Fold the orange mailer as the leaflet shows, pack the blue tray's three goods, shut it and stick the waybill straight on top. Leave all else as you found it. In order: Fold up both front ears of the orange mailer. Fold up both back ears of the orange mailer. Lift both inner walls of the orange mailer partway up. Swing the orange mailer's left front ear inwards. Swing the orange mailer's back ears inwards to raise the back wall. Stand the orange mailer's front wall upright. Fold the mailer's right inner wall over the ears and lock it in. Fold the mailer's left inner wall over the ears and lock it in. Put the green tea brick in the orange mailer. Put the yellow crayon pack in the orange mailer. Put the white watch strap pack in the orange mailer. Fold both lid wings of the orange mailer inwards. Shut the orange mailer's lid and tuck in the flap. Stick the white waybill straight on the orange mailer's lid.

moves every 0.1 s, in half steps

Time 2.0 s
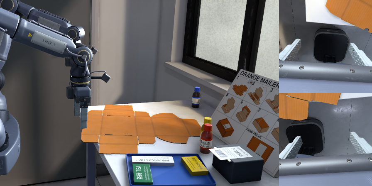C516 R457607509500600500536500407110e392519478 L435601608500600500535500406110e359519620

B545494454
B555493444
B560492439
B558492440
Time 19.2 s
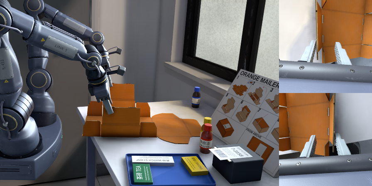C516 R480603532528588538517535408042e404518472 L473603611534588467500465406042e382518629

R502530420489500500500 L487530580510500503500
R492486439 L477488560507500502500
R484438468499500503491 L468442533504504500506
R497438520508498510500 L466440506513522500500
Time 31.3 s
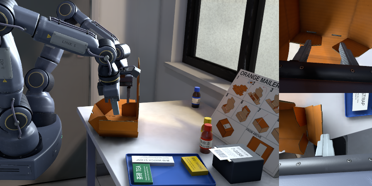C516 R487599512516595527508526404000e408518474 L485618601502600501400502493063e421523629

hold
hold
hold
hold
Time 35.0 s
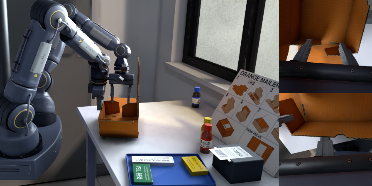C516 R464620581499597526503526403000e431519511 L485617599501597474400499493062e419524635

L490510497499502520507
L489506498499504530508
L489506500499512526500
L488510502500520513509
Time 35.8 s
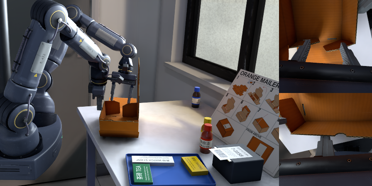C516 R464620581499597526503526403000e431519511 L485617600490596475401493511066e424526635

R484474480 L494518496501496491500
R474450458 L492518490499488498500
R485444435501500497500 L491518488498482501500
R507454421500502496500 L490520489498482501495
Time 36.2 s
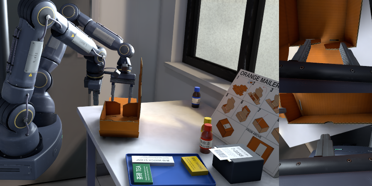C516 R461611571500596526503526404000e425516501 L486617600496597474400496502060e421525635

R526470414500502494500 L493522492499488498500
R535480410500500494500 L493520494500496496500
R539484409500500494500
R540486406500502494500
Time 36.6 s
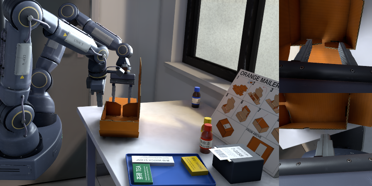C516 R469607553505596527504526404000e418516488 L486617599499597475400498499059e420525635

R539484411499502492500
R539484409499500492500
R539484409499500492500
R539484409499502492500
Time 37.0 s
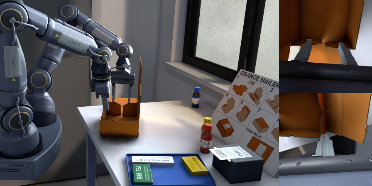C516 R477604534510596527505526404000e412517479 L486617599499597475400498499059e420525635

R539484409499502492500
R537486411500500494500
R539486411500500494500
R537484416500502494500
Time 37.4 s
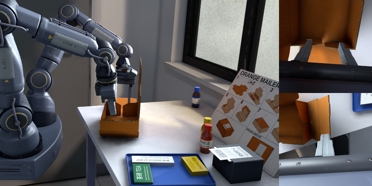C516 R485601516515595527505526404000e408518475 L486617599499597475400498499059e420525635

R522490449498502494500
R508496480
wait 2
R498498501
hold
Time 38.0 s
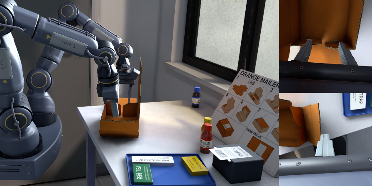C516 R487600511517595526505525403000e407518474 L486617599499597475400498499059e420525635

hold
R496498501
hold
hold
hold
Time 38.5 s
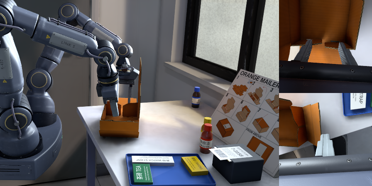C516 R487600511517595526505525403000e407518474 L486617599499597475400498499059e420525635

R502526499
R503552497 L490520497499500503500
R503568497
R501560504 L490520497500498504500
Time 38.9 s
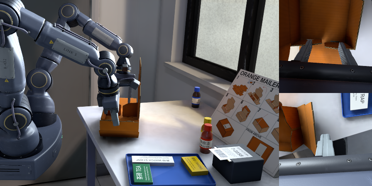C516 R488609511517595526505525403000e411518476 L486617599498597474400498499059e421525635

R495526532500502489500
R489484562501504478500
R493456577497504475500
R504450580492504479500
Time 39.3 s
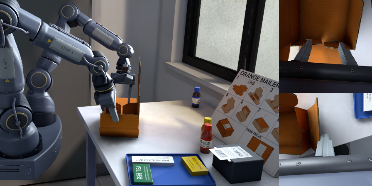C516 R487607523529592524506523403000e409517475 L486617599497597474400497498059e421525635

R511454586489504483500
R513464587487504483510
R513476581483504483500
R515486569479506482529
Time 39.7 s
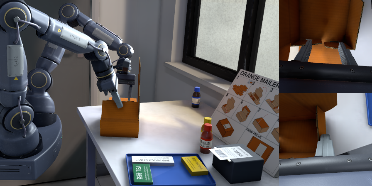C516 R490601539541590513505512401000e413516481 L486617599497597474400497498059e421525635

R517496551477506485500
R520506535481506488540
R522520526489504493536
R521532522495502498536e524500549
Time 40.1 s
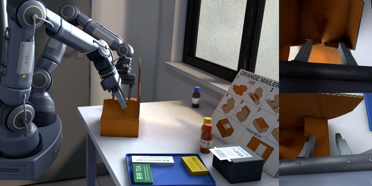C516 R493602546547588501503500400045e420516492 L486617599497597474400497498059e421525635

R518544519500500500500
R515552518500500500512
R511560513
R508562510500500500491
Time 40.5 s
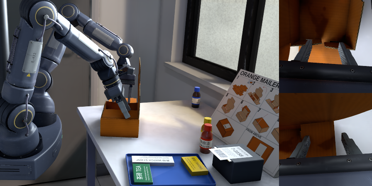C516 R497614550547588501503500400071e426516501 L486617599497597474400497498059e421525635

R503560501
R500558494497500499480
R498552488489500498500
R498544488478500499460
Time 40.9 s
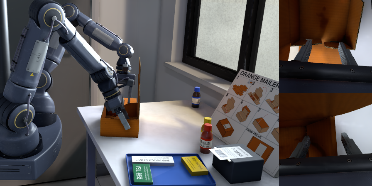C516 R497625549548588497503495400066e430518509 L486617599497597474400497498059e421525635

R498530484472500500460
R499516479474500499471
R499504485485500499500
R496504495494500500490
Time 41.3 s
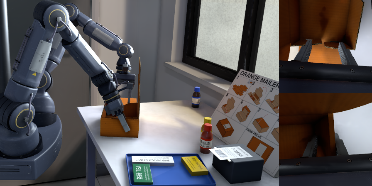C516 R497628546548587487503484401032e431520516 L486617599497597474400497498059e421525635

R496504495494502500490
R497504499492502501490
R497504499492502501490
R497504503492500501490
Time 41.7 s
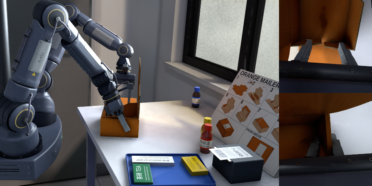C516 R497628545548587487503484401021e431520515 L486617599497597474400497498059e421525635

R496502501492500501490
R497500503496500500490
R498498505511500500492
R498498505526500501492
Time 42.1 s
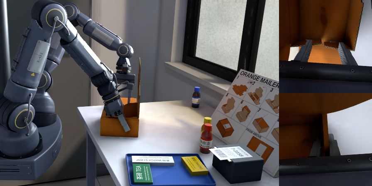C516 R497627545547588494503491400012e431519513 L486617599497597474400497498060e421525635

R497498503532502501493
R498498501530502501495
R497498499509500501495
R499502496492500501495
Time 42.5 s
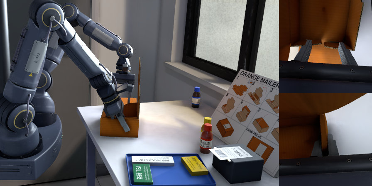C516 R497628545547588502502501400009e430518507 L486617599497596474400497498059e421525635

R497504499492498501500
hold
hold
hold
hold
hold
R500500500500500500500
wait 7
R500500500500500500510
hold
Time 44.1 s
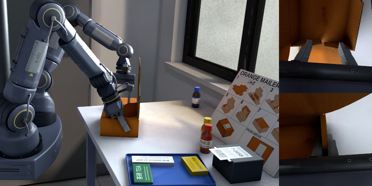C516 R497628545547588501503500400009e430518509 L486617599497597474400497498059e421525635

R500502500
R499514498
R500522494
R500518494500500500492
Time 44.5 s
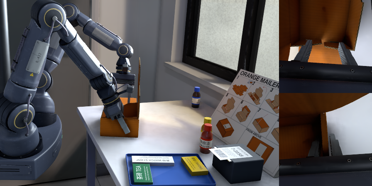C516 R497630545547588502503500400019e431519510 L486617599497597474400497498059e421525635

R500510494498500501481
hold
hold
hold
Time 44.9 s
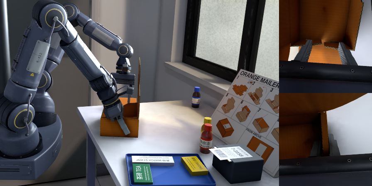C516 R497631545547588502503500400009e431519511 L486617599497597474400497498059e421525635

hold
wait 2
R500508496
R500518496500500500504
R500524494
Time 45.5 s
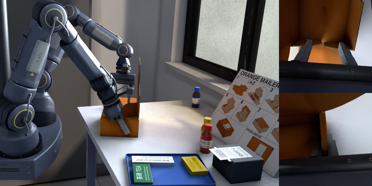C516 R497631545547588501503500400009e432519511 L486617599498597474400497498059e421525635

R500528494
hold
R500528494499500503510
hold
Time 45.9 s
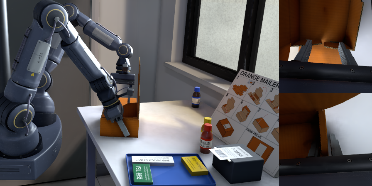C516 R497632545546589501503500400019e432519512 L486617599498597474400497498059e421525635

hold
R504518494
hold
R506516493500500494490
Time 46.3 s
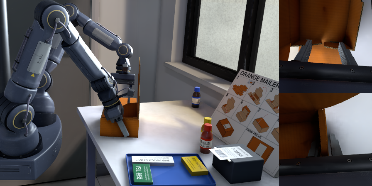C516 R496632545544590501503500400019e433520511 L486617599498597474400497498059e421525635

hold
hold
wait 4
R506514493
R504502494498500494504
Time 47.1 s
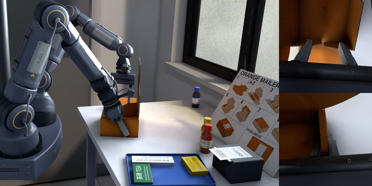C516 R496632545544590502503501400010e433520510 L486617599498597474400497498059e421525635

R504490494498500494495
R504490494497500493495
R505492496499500492490
hold
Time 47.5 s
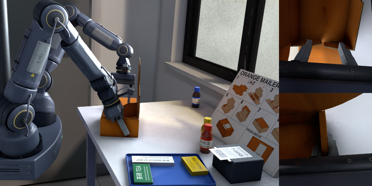C516 R497631545545589501503500400009e432519511 L486617599497597474400497498059e421525635

hold
hold
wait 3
R502506495
R502516495499500498504
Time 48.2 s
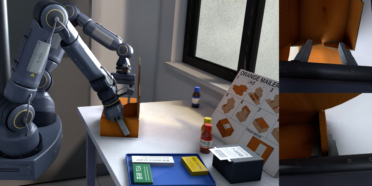C516 R497631545546589501503500400009e432519511 L486617599498597474400497498059e421525635

R502526495
R504534494
R504536494
R504536494499500498510
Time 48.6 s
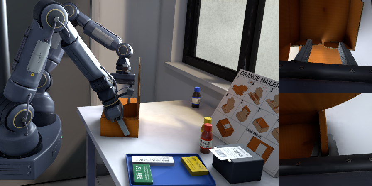C516 R497632545546589501503500400009e433519511 L486617599498597474400497498059e421525635

hold
R506530493
hold
hold
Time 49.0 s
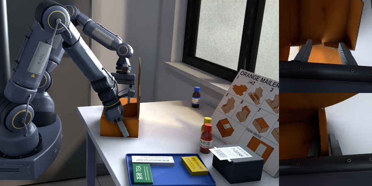C516 R496633545543590502503501400019e435520510 L486617599498597474400497498059e421525635

R508526493498500488491
R510526492498500488500
R508526493
hold
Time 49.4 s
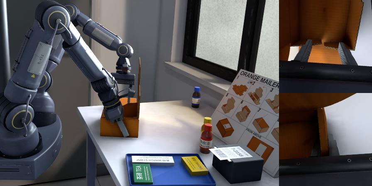C516 R496633545542590503502502400011e435520509 L486617599498597474400497498059e421525635

hold
R509506495496498489495
R507490495496496489495
R507486495498498488495
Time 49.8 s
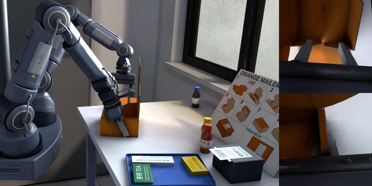C516 R496633545542591501503500400009e434520509 L486617599497596474400497498059e421525635

R507488497500498487508
R507498497
R509508497
R500502500500500500500 L499498498500500500500
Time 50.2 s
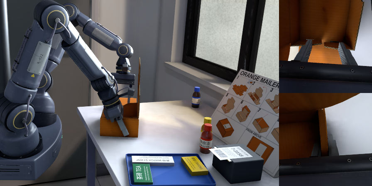C516 R496632545544590501503500400010e433520510 L486617599498597474400497498059e421525635

R496502501
hold
hold
hold
R502506499500500496500
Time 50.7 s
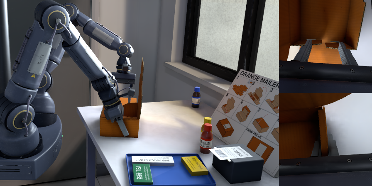C516 R496632545542591501503500400009e434520509 L486616599498597474400497498060e421525635

R504510500500500494500
R506516500501498491500
R506520500501498491500
L497504499
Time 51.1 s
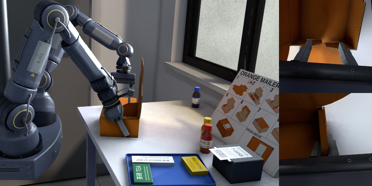C516 R496632545545589501503500400010e433520511 L486616599498597474400497498060e421525635

R504520499500498494500
hold
hold
hold
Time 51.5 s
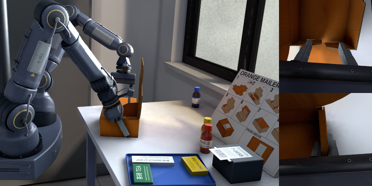C516 R496632545545589501503500400009e433520511 L486616599498597474400497498060e421525635

L492476507502490499496
L487454518504478500486
L486452531508462499500
L487472541511448500475
